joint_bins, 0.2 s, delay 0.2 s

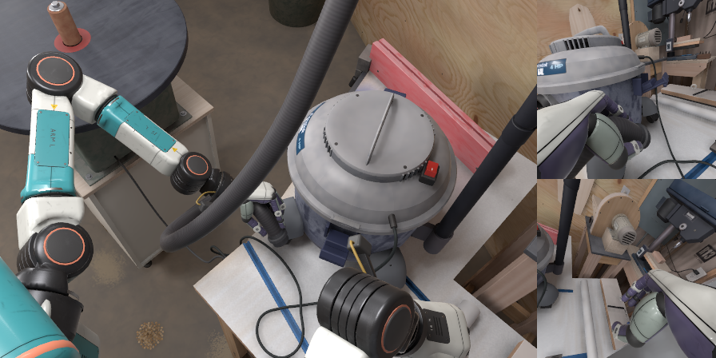R joints 114 7 -77 67 -107 92 -123, 595 63 493, 1 4 -100, 100 2 1, 37, tips 15 20 122, 21 72 123, 4 73 123, -12 73 120, -28 76 107. L joints 53 111 -78 136 8 -19 122, 394 359 212, 41 -44 -80, -89 -37 -25, 28, tips 18 -21 122, 22 -67 123, 0 -61 124, -12 -49 120, -28 -51 106. Torso joints 514. Camera 399 -83 1122, -2 53 -85, 100 3 0

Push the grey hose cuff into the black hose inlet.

120 125 131 137 120 105 141 91 128 130 127 128 128 128 128 128 128 128 128 128 128 128 128 182 143 87 112 116 158 128 36 128 128 128 128 128 128 128 128 128 128 128 128 128 128 128 128
